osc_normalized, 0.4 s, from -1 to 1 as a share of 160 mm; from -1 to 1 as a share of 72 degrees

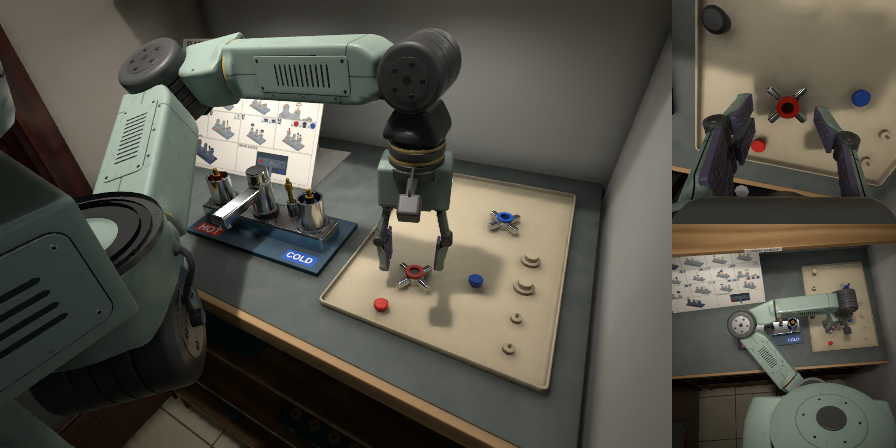R 546 -110 55, 0 0 -100, 38 -92 0, 60. Base. Camera 190 -288 403, 61 53 -59, 61 -79 -9

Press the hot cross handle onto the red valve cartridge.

[0.000, 0.000, -0.151, 0.000, 0.001, -0.007, -0.01, 0.000, 0.000, 0.000]
